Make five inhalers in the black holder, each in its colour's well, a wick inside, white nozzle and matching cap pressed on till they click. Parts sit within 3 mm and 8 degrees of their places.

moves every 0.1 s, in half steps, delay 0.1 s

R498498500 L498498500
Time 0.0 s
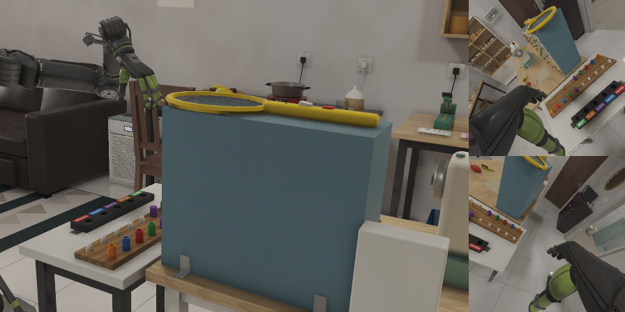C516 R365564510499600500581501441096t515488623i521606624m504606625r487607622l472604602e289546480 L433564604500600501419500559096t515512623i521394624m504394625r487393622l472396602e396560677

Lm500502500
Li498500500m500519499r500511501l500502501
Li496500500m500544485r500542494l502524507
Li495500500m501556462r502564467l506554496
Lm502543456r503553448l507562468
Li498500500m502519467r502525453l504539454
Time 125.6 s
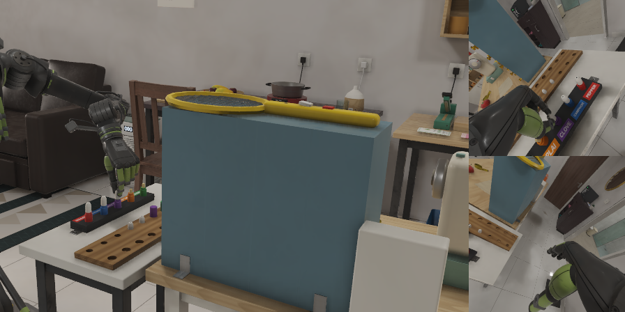C516 R376564501499600500581501441096t515488623i521606624m504606625r487607622l472604602e301546472 L427619570501600499436501577001t515465624i517442625m507455565r490458558l478459552e402581664

L498514502m500500498r500499498
L498518502
hold
hold
hold
L498506502t503484494i503515494
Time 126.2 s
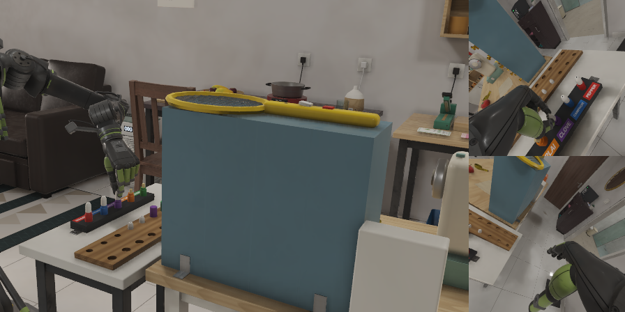C516 R376564501499600500581501441096t515488623i521606624m504606625r487607622l472604602e301546472 L427619570501600499436502577001t515465624i516442625m507455563r490457556l478459551e402581664

L497498504t500499500i500501500
L498498502t500502500i500498500
L498496502t500501500i499500500
L498484502t500502500i500498500
L498472498t500504500i499496500m500500501r500500501
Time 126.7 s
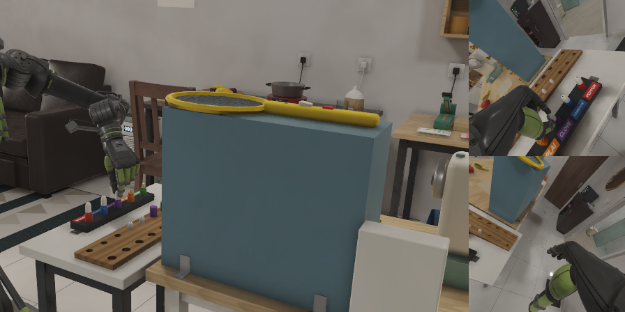C516 R376564501499600500581501441096t515488623i521606624m504606625r487607622l472604602e301546472 L427618571500600499436501577005t515467624i516440626m507455563r490457556l478459551e403580664

L505464483t500509500i499491500m500501505r500502504l501501504
L516466462t500507500m500501504r500501504l500501503
L524482442i500495500m500503505r500502507l501503504
L531502427t500501500m500502504l500501504
L532514423m500502504r500501505l501501504
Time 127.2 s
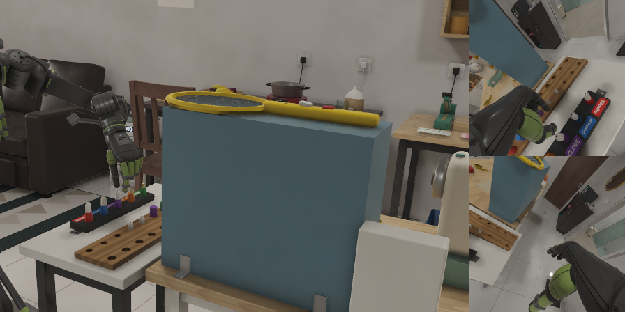C516 R376564501499600500581501441096t515488623i521606624m504606625r487607622l472604602e301546472 L433613559500600499436500577015t515475624i515432626m507458569r490460563l478461556e407582651

L531520425m499500502r500500502
L528524432m499499502r500500502
L524526442l500500501
L518526459m500499502
L511524474
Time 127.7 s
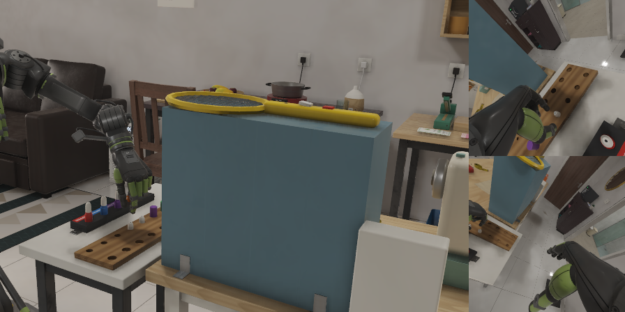C516 R376564501499600500581501441096t515488623i521606624m504606625r487607622l472604602e301546472 L441620542500600500436500577016t515475624i515431626m506458572r490460566l479461559e407584633

L507516487
L501508494m500499501
Lm500499501
L498500502
hold
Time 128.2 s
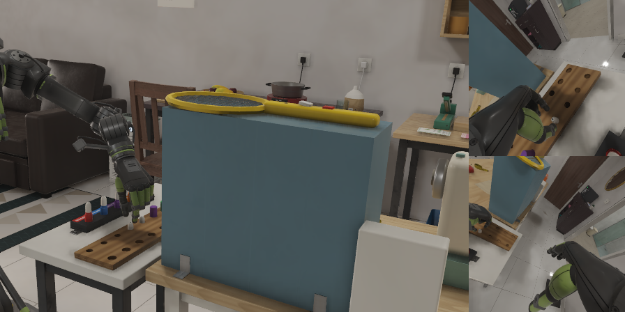C516 R376564501499600500581501441096t515488623i521606624m504606625r487607622l472604602e301546472 L442623540501600499436501577016t515475624i515431626m506457574r490460566l478461559e406585631

L500498502
hold
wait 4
L500512502t500498499i500503499
L502526502t501493499i501507499m500500498r500500498l501500499e498504502
L500526502t500499500i500502500m500500501r500500499l501500500
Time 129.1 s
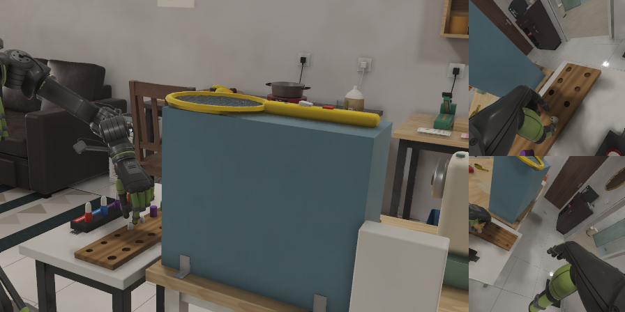C516 R376564501499600500581501441096t515488623i521606624m504606625r487607622l472604602e301546472 L442626540500600499436501577013t515473624i516434625m506457574r490460566l479461559e406586631

L500514502t500496499i500504499m500500499r500500498l500500499
L498506502t500499501i499501501m500500501r500500501l500500501
Lt500498500i500502500
Lt500496499i500505499m500500497r500499498l500499498
Lt500499500i500503499m500500501r500500501l500500501
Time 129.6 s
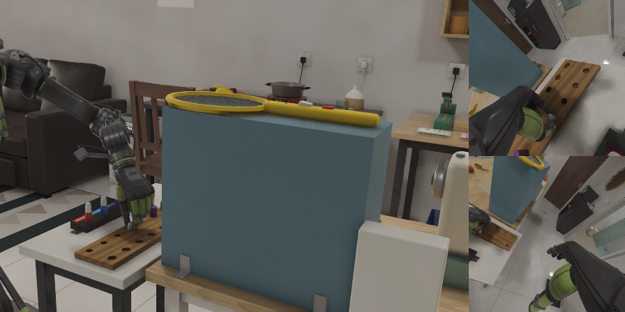C516 R376564501499600500581501441096t515488623i521606624m504606625r487607622l472604602e301546472 L442628540501600499436501577007t515469624i516438625m506457573r490460565l479461559e406587632

Lt500496499i500506499m500500499r500500499l500500499
Lt500499501i500501501m500500502r500500502l500500502
Lt500498501i500502501
Lt500501500i500499500
Lt501496498i501504498m500500498r500500498l501500498
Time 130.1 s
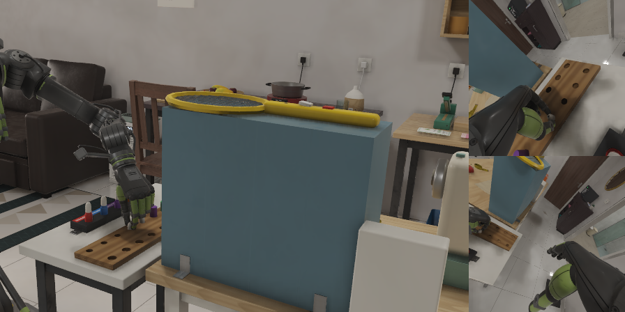C516 R376564501499600500581501441096t515488623i521606624m504606625r487607622l472604602e301546472 L442628540501600499436501577004t515467624i516441625m506457574r490459566l478461560e406587632

Lm500500497r500500497
Lt500494499i501506499
Lm500500497r500500497l501500497
Lm500500497r500500497
Lm500500497
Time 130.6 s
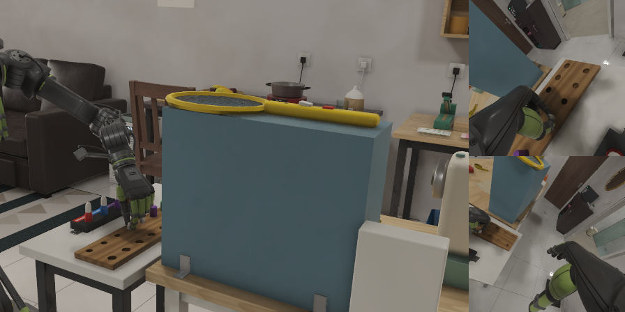C516 R376564501499600500581501441096t515488623i521606624m504606625r487607622l472604602e301546472 L442628540501600499436501577002t515467624i516442625m507456570r490460562l479461556e406587632

Lt501493498i501506498m500500497r500500497l500500498
L500486502m500500497l500500498
L498474508
L494468529m500499498r500499498l500499499
L487468556
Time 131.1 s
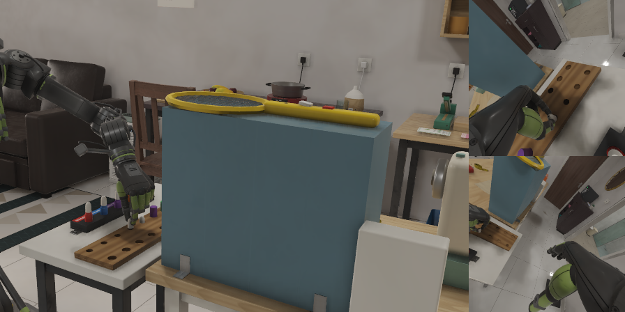C516 R376564501499600501581501441096t515488623i521606624m504606625r487607622l472604602e301546472 L442624543501600499436501577002t515466624i516442625m507456566r491460559l479460553e407585634

L484468580
L481468594m500500499r499499499l500499499
L480470600
L480472598
L482476590
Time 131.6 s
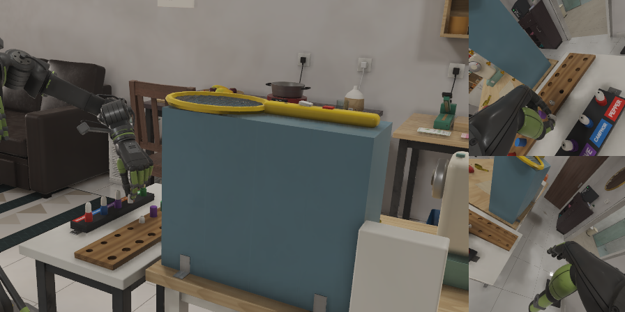C516 R376564501499600500581501441096t515488623i521606624m504606625r487607622l472604602e301546472 L437616567501600499436502577002t515466624i516442625m507455564r490458558l478459552e405580659

L484482582
L487488565
L489494547
L493500527
L495502513
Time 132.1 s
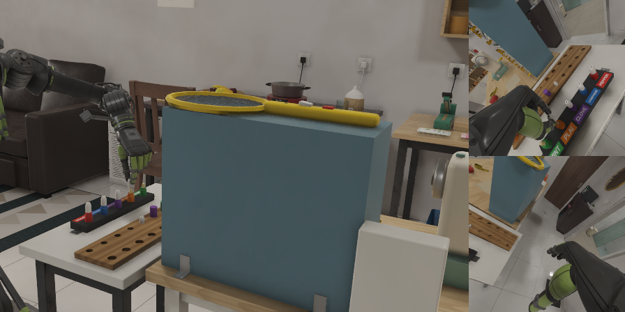C516 R376564501499600500581501441096t515488623i521606624m504606625r487607622l472604602e301546472 L434613583501600499436501577002t515466624i516442625m507456564r490458557l478459552e400573675

hold
L498498502
hold
L498498500
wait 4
L498500500
L500504498
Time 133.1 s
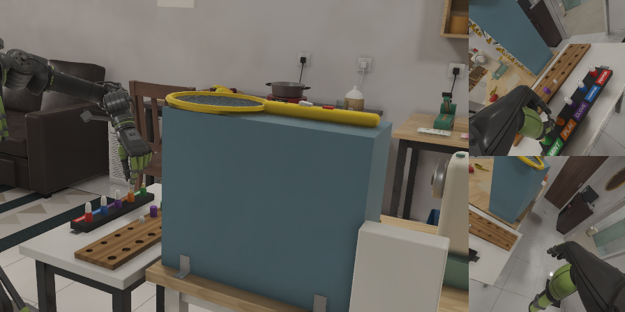C516 R376564501499600500581501441096t515488623i521606624m504606625r487607622l472604602e301546472 L434614583501600499436501577002t515466624i516442625m507456564r490458557l478459552e400573676

L500506498500498500500e502498498
L498504500
L498504502
L498508502
L498508500
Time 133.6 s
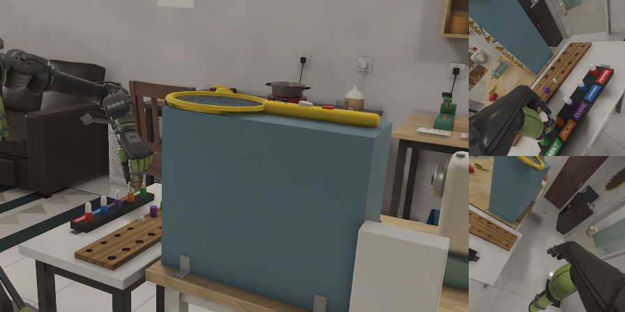C516 R376564501499600500581501441096t515488623i521606624m504606625r487607622l472604602e301546472 L434616583500600499435501576002t515466624i516442625m507456564r490458557l478459552e400573676

L496508499
hold
L498500500
hold
hold
L498502500t502491498i501509497
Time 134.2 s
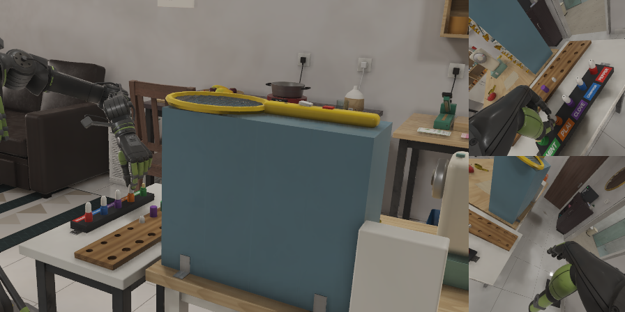C516 R376564501499600500581501441096t515488623i521606624m504606625r487607622l472604602e301546472 L434618583500600499435501576002t515466624i516442625m507456564r490458557l478459552e400574676

L498506500t503482494i503518493m500500501r500500501l500500501
L498510502t504472488i505527486r500499500
L498512502t503471488i505528486m500500499r500499499l500500499
L498516502
L498518502t504471487
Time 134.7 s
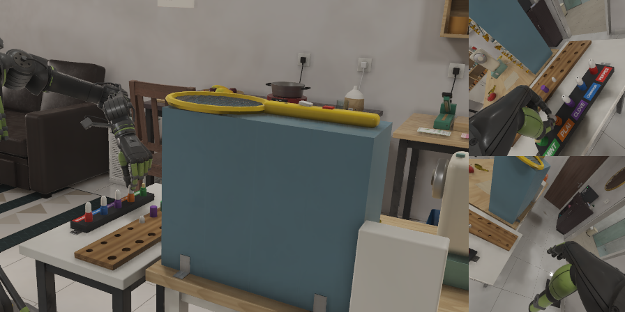C516 R376564501499600500581501441096t515488623i521606624m504606625r487607622l472604602e301546472 L434619583501600499435502576001t515465624i516443625m507456564r490457557l478459552e399574675

L497518504r500499499
L498518502
hold
hold
L497506504t503478492i504521491m500500499
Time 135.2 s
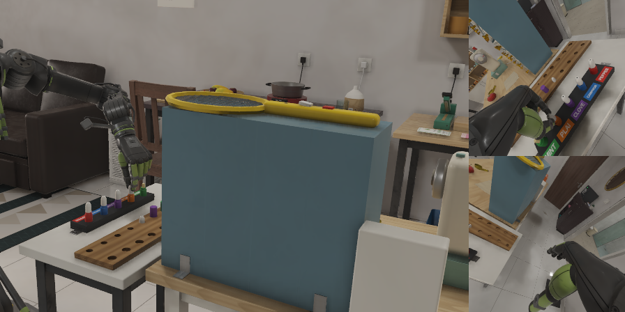C516 R376564501499600500581501441096t515488623i521606624m504606625r487607622l472604602e301546472 L434619583501600498435502576001t515465624i516443625m507455564r490457556l478459551e399574675

L497498504t501492498i501508498
L498498502t500501500i500499500m500500501
L498498502m500500501
L498486502t500502500i500498500
L498472498t500503500i500497500
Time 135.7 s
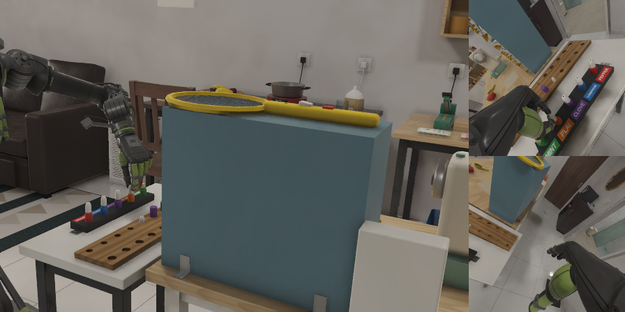C516 R376564501499600500581501441096t515488623i521606624m504606625r487607622l472604602e301546472 L434618583500600499435501576004t515467624i516441625m507455564r490457556l478459551e400574675

L506464481t500508500i499492500m500501503r500502503l500501502
L514466460i499492500m500502504r500501503l501502505
L523482437m500502505r500502506
L528500422m499500506
L531514418r500500504l500500502
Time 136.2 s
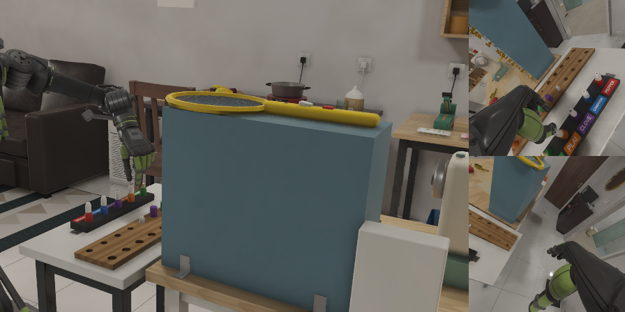C516 R376564501499600500581501441096t515488623i521606624m504606625r487607622l472604602e301546472 L438612573500600499435501576015t515475624i515432625m507458569r490459561l479461556e405578661

L528522422m500499504r500500502l500500502
L524524429m500500502r500500502
L522526439m500500502r500500502l500500502
L517526455r500500502
L510524469r500501501
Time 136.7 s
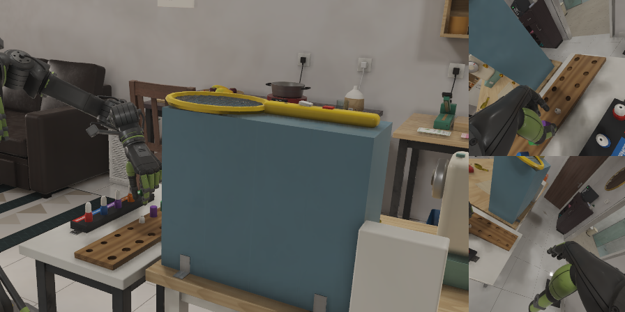C516 R376564501499600500581501441096t515488623i521606624m504606625r487607622l472604602e301546472 L446619553500600500435500576016t515475624i515431625m506457573r490459565l478461559e407583642

L505516485r500501501l501500501
L501508496
L498504500
hold
hold
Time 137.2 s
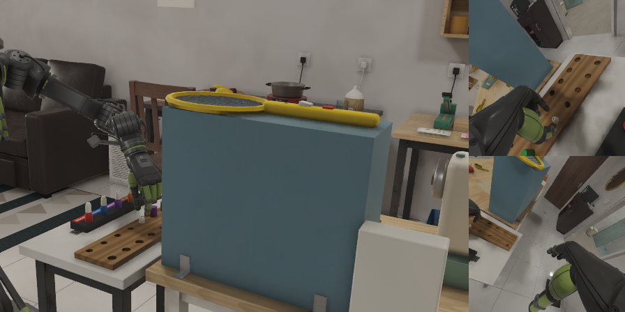C516 R376564501499600500581501441096t515488623i521606624m504606625r487607622l472604602e301546472 L447623550501600499435501576016t515475624i515431625m506457574r490460566l479461560e407584640

L500498502
hold
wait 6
L496512501t500496500i500505500
L496524501
L498524502
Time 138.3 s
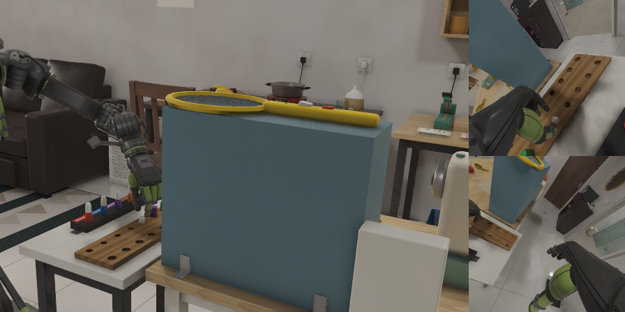C516 R376564501499600500581501441096t515488623i521606624m504606625r487607622l472604602e301546472 L447625551500600499435501576014t515473624i515433626m506457574r490460566l479461560e406586640

L498514500t500498500i500503499
L498508500t500494499i501507498m500500498r500500497l500500498
Lt500499500i500502500m500499500r500501500l500500499
Lt500496499i500505499m500499499r500500499l500500499
Lt500499501i500500501m500500502r500500502l500500501
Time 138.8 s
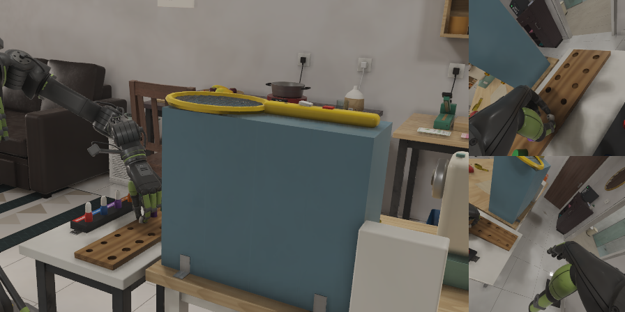C516 R376564501499600500581501441096t515488623i521606624m504606625r487607622l472604602e301546472 L447628550501600499435501576006t515468624i516439625m506457573r490460565l479461558e406586640

Lt500498501i500503501m500500501
Lt500502501i500498501
Lt500498499i500502499m500500499r500500499
Lt501495498i501504498m500500497r500500497l501500497
Lt500491498i501508498
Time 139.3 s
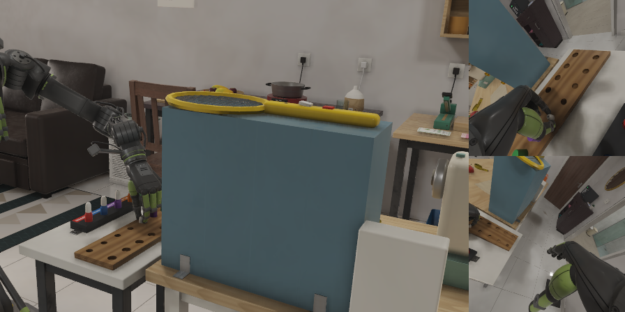C516 R376564501499600500581501441096t515488623i521606624m504606625r487607622l472604602e301546472 L447628550501600499435501576004t515468624i516441625m506456574r490460566l479461559e406586640

Lm500500497r500500497
Lm500500497r500500497l500500498
Lm500500497l500500498
L498496502t501493498m500500497r500500497l500500498
L498486502m500500497r500500497l501499498
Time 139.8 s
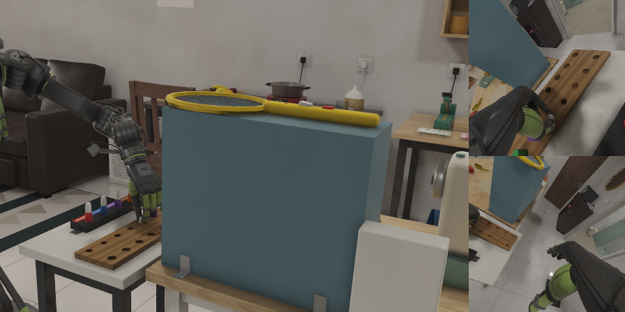C516 R376564501499600500581501441096t515488623i521606624m504606625r487607622l472604602e301546472 L447628550501600499435501576002t515466624i516442625m507456569r490460561l479461555e406586640

L497474504
L496464518i501507498m500500497r500499498l500499498
L493458537e507478536
L490460561
L489466577m500499499r499499499l500499499
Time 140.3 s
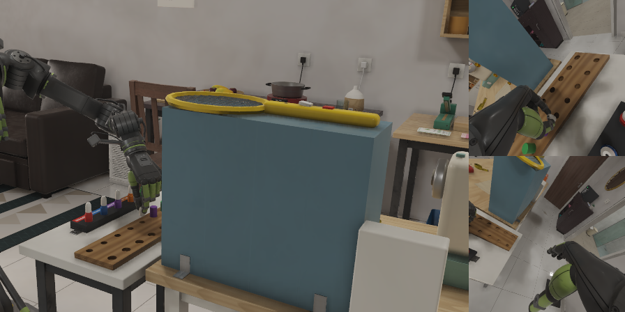C516 R376564501499600501581501441096t515488623i521606624m504606625r487607622l472604602e301546472 L446620556501600499435501576002t515466624i516442625m507456565r490459558l479460552e407582649

L487472585
L487476587
L485480587
L485484585
L486488579
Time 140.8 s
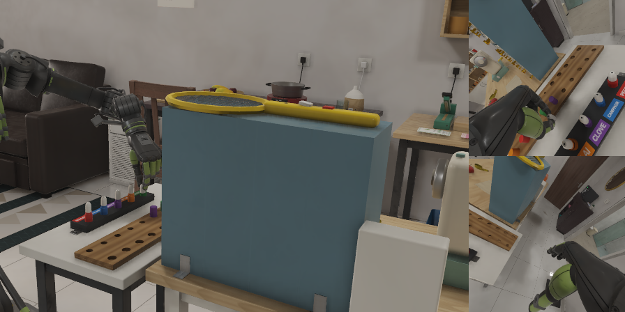C516 R376564501499600500581501441096t515488623i521606624m504606625r487607622l472604602e301546472 L443614579501600499435502576003t515466624i516442625m507455564r490459557l478459552e402574672

L488492569
L491496555
L492500541
L495502524
L496504509
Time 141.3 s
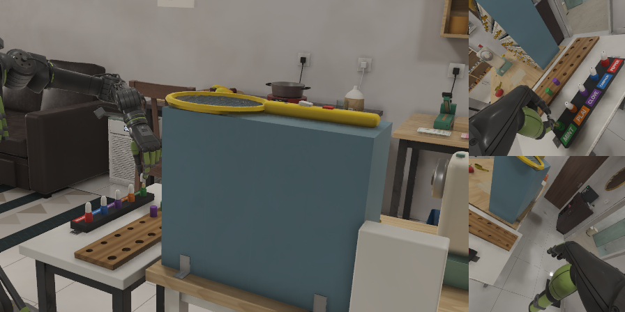C516 R376564501499600500581501441096t515488623i521606624m504606625r487607622l472604602e301546472 L440613595501600499435501576003t515466624i516442625m507455564r490459557l478459552e396566684

L497502504
hold
hold
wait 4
L498500500
L498504500
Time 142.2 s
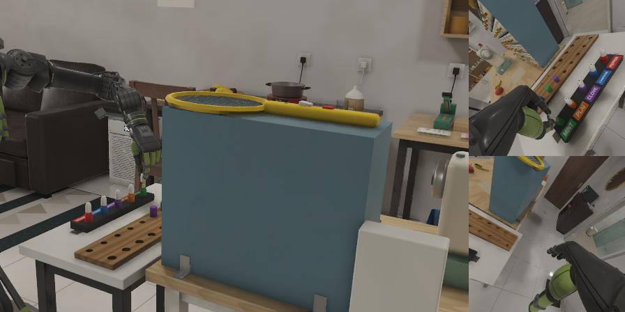C516 R376564501499600500581501441096t515488623i521606624m504606625r487607622l472604602e301546472 L440614596501600499435501576003t515466624i516442625m507455564r490459557l478459552e396565685

L498506500
L498504500
L498504500
L498508500
L496510499
